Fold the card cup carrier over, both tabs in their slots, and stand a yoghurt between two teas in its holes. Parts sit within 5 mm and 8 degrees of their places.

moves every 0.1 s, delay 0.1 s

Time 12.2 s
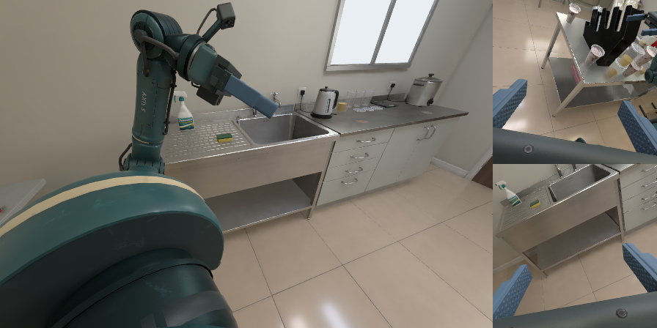C533 R612529254481540590598514515110e609574171 L511522322585547476486476404110e436564340 E552533

B500521505
B501520504
B501519504
B501517504
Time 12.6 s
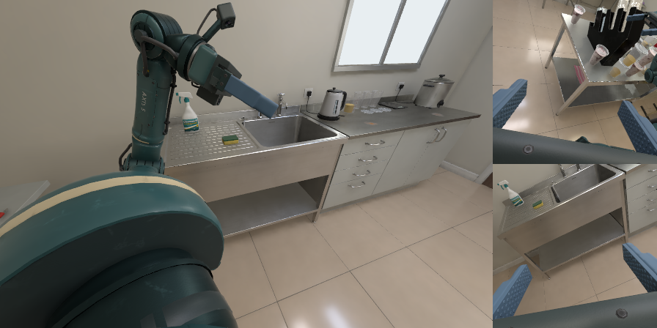C533 R612529254481540590598514515110e609574171 L511522322585547476486476404110e436564341 E552533

B501516504
B501515503
B500513503
B500512502
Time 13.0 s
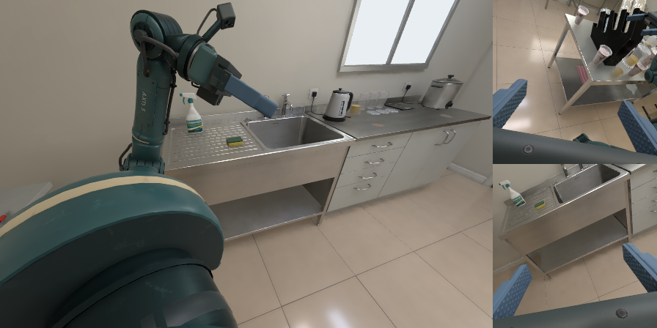C533 R612529254481540590598514515110e609574171 L511522322585547476486476404110e435564341 E552533

B500511502
B501509502
B501508502
B500507501
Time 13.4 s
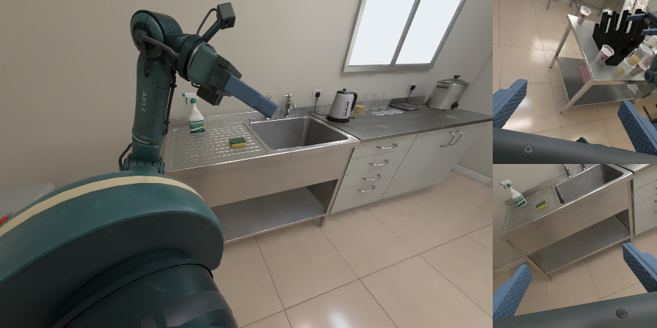C533 R612529254481540590598514515110e609574171 L511522322585547476486476404110e435564341 E552533

B500505501
B500504501
hold
hold
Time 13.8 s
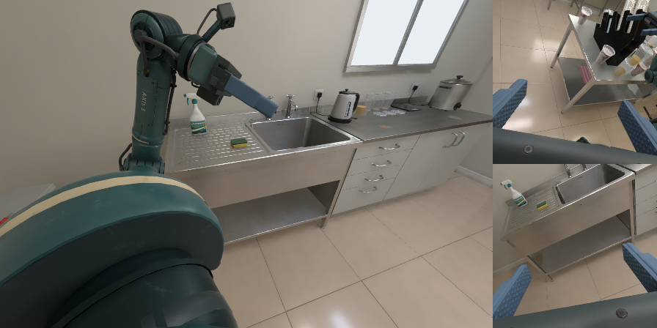C533 R612529254481540590598514515110e609574172 L511522322585547476486476404110e435564341 E552533

B502501500
B507502499
B513503497
B518504496
